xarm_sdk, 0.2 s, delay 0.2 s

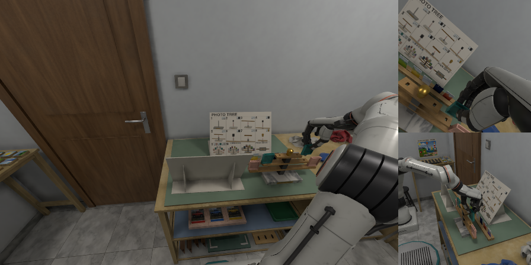R 515 -469 219, 3 -2 -100, 100 2 3, 7, tips 21 52 176, 33 80 178, 8 81 177, -14 60 80, -31 59 72. Base. Camera 30 146 636, 84 -8 -53, -9 -100 0
arm.set_servo_cartesian([515.0, -469.5, 219.5, 178.5, 1.3, 90.9])
arm.set_gripper_position(43)
arm.move_thumb(21.2, 52.2, 176.1)
arm.move_index(33.3, 79.9, 178.0)
arm.move_middle(8.5, 80.8, 177.3)
arm.move_ring(-14.4, 59.9, 79.6)
arm.move_little(-31.1, 59.3, 72.2)
base.move(0.0, 0.0, 0.0)

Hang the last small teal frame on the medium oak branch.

arm.set_servo_cartesian([513.8, -468.4, 212.5, 178.7, 1.5, 90.9])
arm.set_gripper_position(0)
arm.move_thumb(23.1, 67.6, 171.0)
arm.move_index(31.7, 71.3, 175.0)
arm.move_middle(8.5, 73.3, 173.7)
arm.move_ring(-14.4, 61.9, 78.6)
arm.move_little(-30.5, 59.3, 72.1)
